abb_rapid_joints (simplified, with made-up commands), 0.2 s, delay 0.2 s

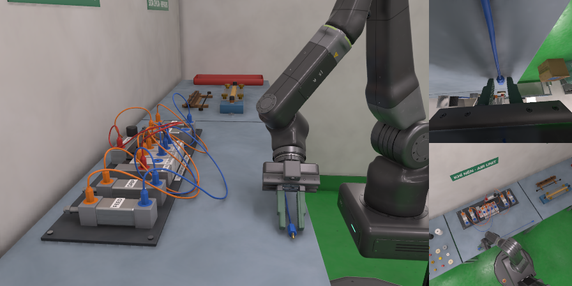R joints -22 28 110 73 48 57, 364 270 818, 1 76 -64, -100 1 0, 24. Torso joints 320. Base. Camera 457 857 1194, 9 -93 -34, -100 -9 -1
MoveAbsJ [-21.6,28.0,109.8,72.8,47.8,57.1], v10, fine, tool0;
g_MoveTo 24.2;
Set_torso [320.4];
Set_base [0.0,0.0,0.0];

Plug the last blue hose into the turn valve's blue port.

MoveAbsJ [-21.5,28.0,109.7,72.8,47.9,57.1], v10, fine, tool0;
g_MoveTo 2.8;
Set_base [0.0,-0.1,0.0];
